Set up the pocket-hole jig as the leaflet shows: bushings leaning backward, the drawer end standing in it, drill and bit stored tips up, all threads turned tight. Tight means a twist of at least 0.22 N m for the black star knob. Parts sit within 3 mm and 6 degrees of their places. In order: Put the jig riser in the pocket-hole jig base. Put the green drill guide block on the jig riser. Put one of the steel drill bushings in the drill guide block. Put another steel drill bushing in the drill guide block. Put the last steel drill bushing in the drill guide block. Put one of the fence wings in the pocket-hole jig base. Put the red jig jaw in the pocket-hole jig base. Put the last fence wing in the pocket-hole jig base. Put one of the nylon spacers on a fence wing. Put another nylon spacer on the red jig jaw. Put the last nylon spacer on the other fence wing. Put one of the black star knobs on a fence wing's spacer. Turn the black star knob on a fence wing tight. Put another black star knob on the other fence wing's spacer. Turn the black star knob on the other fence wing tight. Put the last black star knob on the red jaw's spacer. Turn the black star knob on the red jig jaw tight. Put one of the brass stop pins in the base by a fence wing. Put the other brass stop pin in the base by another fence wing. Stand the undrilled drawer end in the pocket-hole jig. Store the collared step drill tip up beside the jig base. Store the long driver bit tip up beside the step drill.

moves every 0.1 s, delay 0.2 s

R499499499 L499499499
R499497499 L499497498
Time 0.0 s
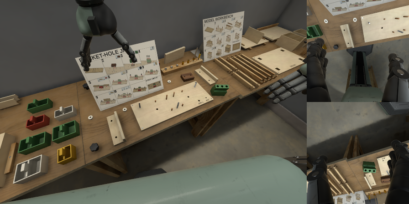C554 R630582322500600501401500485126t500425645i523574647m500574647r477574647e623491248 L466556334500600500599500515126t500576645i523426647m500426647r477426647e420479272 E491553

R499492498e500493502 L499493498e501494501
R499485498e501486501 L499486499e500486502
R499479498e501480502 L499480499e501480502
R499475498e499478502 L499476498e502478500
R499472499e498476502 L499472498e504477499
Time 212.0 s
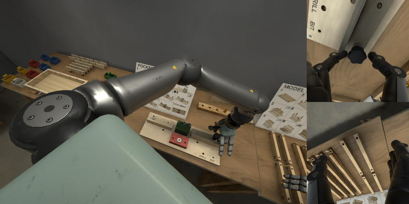C553 R659651245500600500426500567126t500425645i523574647m500574647r477574647e633544185 L591662313499600501490499600042t500531645i523398629m500471646r477398630e526560329 E542553

L499499500500447500500e501502497
L499499500500447499500e502501498
L498499500500448499500e501499499
L498499500500448500500e502502497
L498499500500447500500e502502497
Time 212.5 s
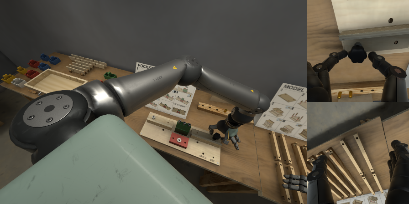C553 R659651245500600500426500567126t500425645i523574647m500574647r477574647e633544185 L591662313499600501411499545042t500531645i523398629m500471646r477398629e526561328 E542553

L498499499500448500500
L498499500500448500500e500509498
L498500500500451500500
L498499500500470499500
L498499500
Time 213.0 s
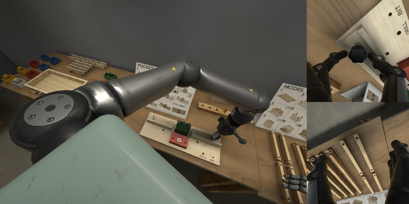C553 R659651245500600500426500567126t500425645i523574647m500574647r477574647e633544185 L591662313499600500414499449042t500531645i523398629m500471646r477398629e526563328 E542553

L498499500500499500500
hold
Lt500498500m500501500
Lt500495500m500504500
hold
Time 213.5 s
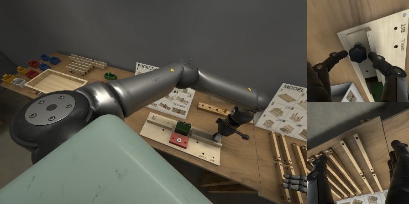C553 R659651245500600500426500567126t500425645i523574647m500574647r477574647e633544185 L591662313499600500430500428042t500531645i523398629m500471646r477398629e525565329 E542553

Lt500495500m500504500
Lt500495500m500504500
Lt500495500m500504500
Lt500501500m500504500
Lt500497499i500500501m500504499
Lt500492497i500503503m500512496r500503502
Lt500486496i500506505m500518494r500506505
L499499499500503500500i500506505m500518494r500507505
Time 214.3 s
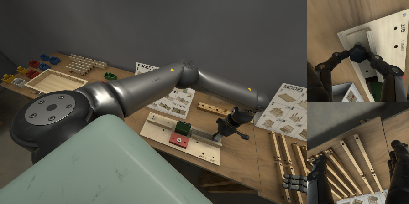C553 R659651245500600500426500567126t500425645i523574647m500574647r477574647e633544185 L591662313499600500430500428032t500526645i523398629m500476647r477398629e525565329 E542553

L499499499500522500500t500486496i500506505m500518494r500506505
L499499499500542500500t500487496i500506505r500506505
L499499499500551500500i500507505r500507504e505486496
L499499499500553500500i500507505r500507505
L498499499500553500500i500507504r500506504
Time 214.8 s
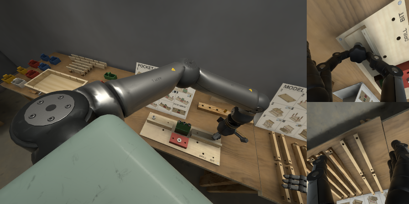C553 R659651245500600500426500567126t500425645i523574647m500574647r477574647e633544185 L591662313499600501411499454029t500524645i523405635m500477646r477405636e526563328 E542553

L498499499500553500500i500507504r500507504
L498499499500553500500i500506503r500505503e507485494
L497499499500552500500i500506503m500519494
L497499499500552500500i500506503r500503501
L497499499500552501500
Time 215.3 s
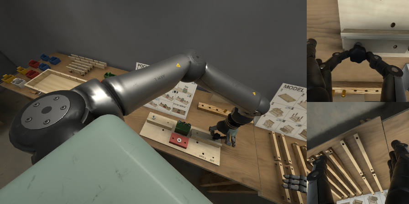C553 R659651245500600500426500567126t500425645i523574647m500574647r477574647e633544184 L591662313499600501414499551029t500524645i523415642m500477646r477416642e528554327 E542553

L497499500500553501500i500504502r500502501e506493494
L497499500500553500500r500504501e502499498
L496499500500552500500e501502500
L496499500500552500500e501501499
L496499500500552500500e502499498
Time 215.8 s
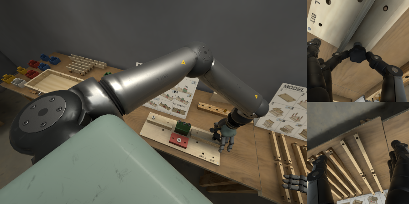C553 R659651245500600500426500567126t500425645i523574647m500574647r477574647e633544185 L591662313500600501497499600029t500524645i523421645m500477646r477419644e529549325 E542553

L496499501501552500500e501501498
L497499501501552500500e502503499
L497499501500551500500e501502497
L497499502500552500500e502500498
L497499502501552500500e502502499
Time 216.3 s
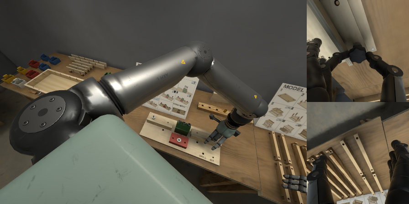C553 R659651245500600500426500567126t500425645i523574647m500574647r477574647e633544185 L591662313500600500582500557029t500524645i523422645m500477646r477422645e529548326 E542553

L497499502501552500500e501504498
L498498502501553500500e502503499
L498499502500552500500e502502498
L498499502500552500500e502501498
L499499502500552500500e502503498
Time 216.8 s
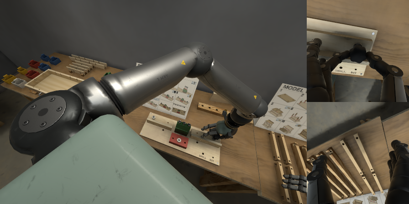C553 R659652245500600501426500567126t500425645i523574647m500574647r477574647e633544185 L591662313499600500592501462029t500524645i523422645m500477646r477422644e529549325 E542553

L499498502501552499500e501502500
L499498501500552499500
L499499501500548500500e505494494
L499499501500530500500
L499499500500511500500
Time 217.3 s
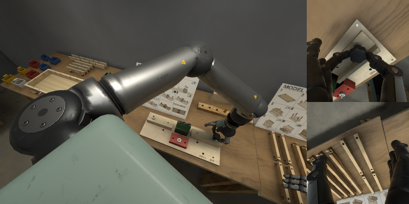C553 R660651245500600501426500567126t500425645i523574647m500574647r477574647e633544185 L591662313499600500518500402029t500524645i523422645m500478646r477422644e530548325 E542553

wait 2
Lt500490497m500514495
Lt500497499m500505499
Lt500501500m500499500
hold
L499500500t500501500m500499500
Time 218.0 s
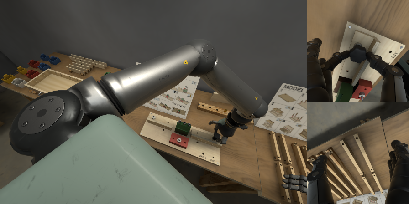C553 R659651245500600500426500567126t500425645i523574647m500574647r477574647e633544185 L591662313499600500491500400032t500526645i523422645m500476647r477422644e531546324 E542553

Lm500499500
Lt500503500i500497499m500497500r500497499
Lt500505500i500490495m500495500r500490495
L498499500t500506500i500486492r500487493
Lt500503500i500486492r500486492
Li500488492r500488492
Li500489492r500490493
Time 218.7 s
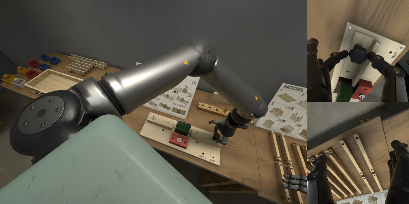C553 R659651245500600500426500567126t500425645i523574647m500574647r477574647e633544185 L591662313499600500491500400040t500530645i523414641m500472647r477415641e530547324 E542553

L498499500500496499500i500492494r500492494
L498499500500478499500r500494496
L498499500500458500500i500497497r500496497
L499499500500449500500r500498498
L498500500500447500500
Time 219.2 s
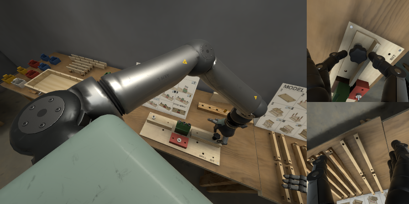C553 R659651245500600500426500567126t500425645i523574647m500574647r477574647e633544185 L591662313500600500505500400043t500531645i523400631m500471647r477400631e530548325 E542553

L498499500500447500500
L498499500500448500500
L498499499500447500500
L498499500500447500500
L498499500500447500500
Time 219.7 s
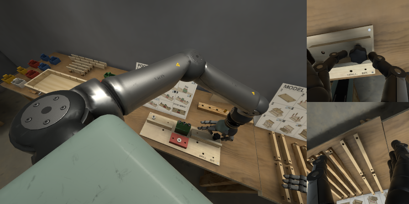C553 R659651245500600500426500567126t500425645i523574647m500574647r477574647e633544185 L591662313500600500586500449043t500531645i523398629m500471647r477398629e527556328 E542553

L499499500500448500500e502506497
L499500500500447500500e504499496
L499499500500447500500e502500497
L498499499500448500500e503501497
L498499500500448500500e503502497
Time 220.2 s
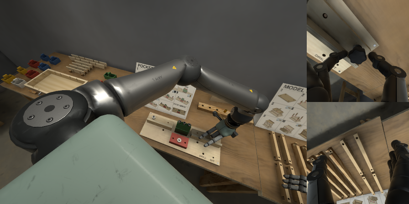C553 R659651245500600500426500567126t500425645i523574647m500574647r477574647e633544184 L591662313500600500589500545043t500531645i523398629m500471647r477398629e526561329 E542553

L498499500500448500500e503502497
L498499500500447500500e502499497
L498499499500448500500e502500497
L498499499500447500500e502501497
L498499500500447500500e503500497
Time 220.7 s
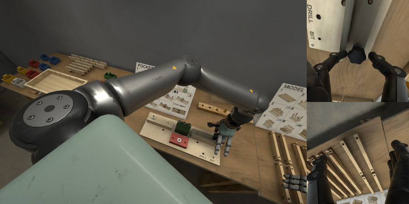C553 R659651245500600500426500567126t500425645i523574647m500574647r477574647e633544185 L591662313499600500510500599043t500531645i523398629m500471647r477398629e526561328 E542553

L499499500500448500500e502501497
L498499500500447499500e502502499
L498499500500447500500e500501498
L498499500500447500500e502500497
L498499499500448500500e503500497
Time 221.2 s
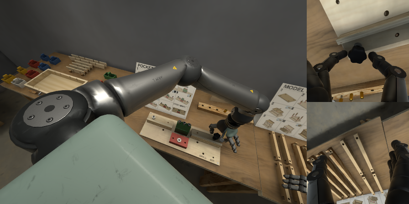C553 R659651245500600500426500567126t500425645i523574647m500574647r477574647e633544185 L591662313499600501422499562043t500531645i523398629m500471647r477398629e526561329 E542553

L499499499500448500500e501500497
L499499500500448500500e502503497
L498499500500447500500
L498499500500450499500
L498499500500470499500
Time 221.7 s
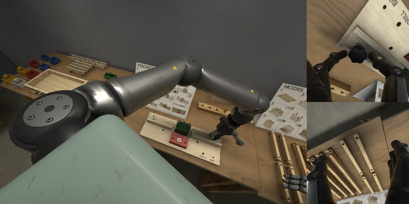C553 R659651245500600500426500567126t500425645i523574647m500574647r477574647e633544185 L591662313499600500409499458043t500531645i523398629m500471647r477398629e526562328 E542553

L498499500500490500500
hold
hold
Lt500498500m500502500
Lt500495500m500505500
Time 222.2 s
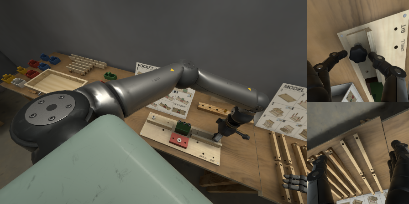C553 R659651245500600500426500567126t500425645i523574647m500574647r477574647e633544184 L591662313499600500431499428043t500531645i523398629m500471647r477398629e525565329 E542553

hold
Lt500495500m500505500
Lt500495500m500505500
Lt500495500m500505500
Lt500498499m500503499
Lt500493498i500503503m500510497r500503502
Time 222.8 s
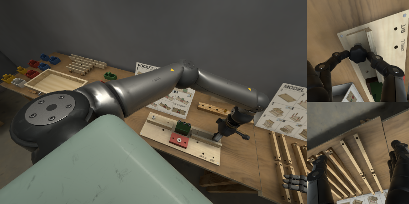C553 R659651245500600500426500567126t500425645i523574647m500574647r477574647e633544185 L591662313499600500430499428032t500526645i523398629m500476647r477398629e525565329 E542553

L498500500t500489496i500506505m500518494r500505504
Lt500487496m500520493r500506505
L498499500500504500500t500486496i500506505m500520493r500506505
L498499500500522500500i500506505r500506505
L498499500500541500500i500507505r500507505e506487496
L498499500500551500500r500507504
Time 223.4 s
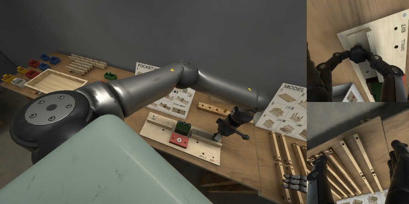C553 R659651245500600500426500567126t500425645i523574647m500574647r477574647e633544185 L591662313499600500429499430029t500525645i523403634m500478646r477403634e525565329 E542553

L498499500500552500500t500487496i500505503r500507504
L498499500500552500500i500506504r500507504
L498499500500553500500i500507504r500506503e506485494
L498499499500554500500r500506503
L498499499500552500500i500503501r500505503
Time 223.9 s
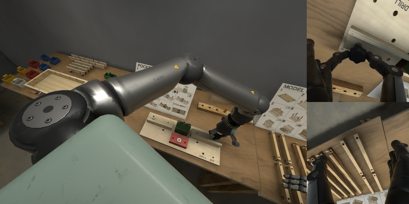C553 R659651245500600500426500567126t500425645i523574647m500574647r477574647e633544185 L591662313499600500401499512029t500524645i523411640m500477646r477413640e527558328 E542553

L497499500500553500500i500502501
L497499500500553500500i500503501r500503502
L497499500500553500500i500504502r500504502e505493496
L497499500500553500500e503498497
L497499500500553500500e502501498
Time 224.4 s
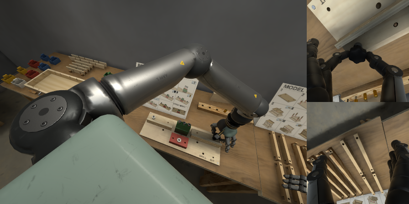C553 R659651245500600500426500567126t500425645i523574647m500574647r477574647e633544185 L591662313499600500457499590029t500524645i523418643m500477646r477420644e529550325 E542553

L497499500501552500500e502502498
L497499500501552500500e502502498
L497499501500553500500e502501499
L497499501500553500500e501501498
L497499501501552500500e501504499
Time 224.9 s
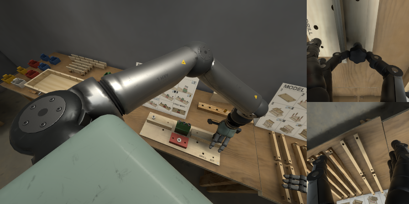C553 R659651245500600500426500567126t500425645i523574647m500574647r477574647e633544185 L591662313500600501553500585029t500524645i523421645m500477646r477423645e529548325 E542553

L497499501501553500500e501506500
L497499501500551500500e501502499
L498499501500552500500e503499497
L498499501500552500500e502503498
L498499501500552500500e501504498
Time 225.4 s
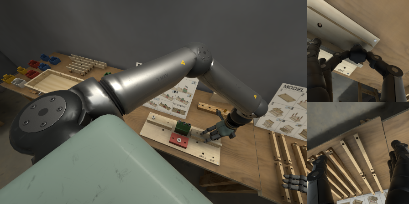C553 R659651245500600500426500567126t500425645i523574647m500574647r477574647e633544185 L591662313500600500600500501029t500524645i523421645m500478646r477423645e529549326 E542553

L498499501500552500500e503501498
L498498501501553500500e503499496
L498499501500553499500e502500499
Re500501503 L498499501500553499500
L499499501500549500500
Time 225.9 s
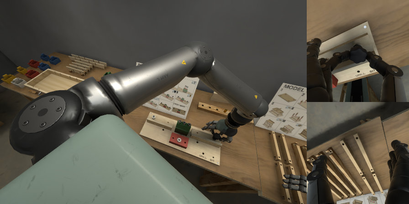C553 R659651245500600500426500567126t500425645i523574647m500574647r477574647e633544185 L591662313499600500555501417029t500524645i523421645m500478646r477423645e530548325 E542553

L499498500500530500500
L499498500500511500500
hold
hold
Lt500490497i500501500m500515495
